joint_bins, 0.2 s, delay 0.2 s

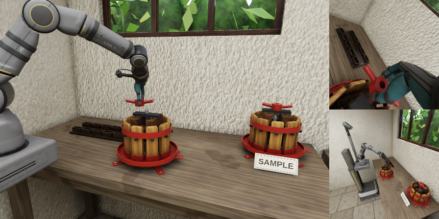R joints 49 29 10 89 37 49 -82, 491 -246 237, 0 0 -100, 94 33 0, 30, tips 12 13 104, 20 57 105, 4 55 105. Torso joints 582. Base. Camera -335 -664 444, 91 34 -26, 35 -94 0

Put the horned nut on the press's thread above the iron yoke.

131 134 128 124 127 132 119 50 128 128 128 128 128 128 128 128 128 128 128 128 128
